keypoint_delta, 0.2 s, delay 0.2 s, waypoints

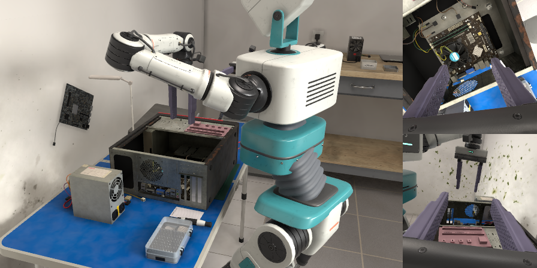R 124 385 1601, -50 0 -87, -87 0 50, 70. L -59 458 1277, 0 100 0, 78 0 -62, 70. Base. Camera 739, 0 38 93, 100 -1 0

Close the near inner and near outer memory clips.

R500500501501501499500500498 L497491500501499498501500499 B500500500
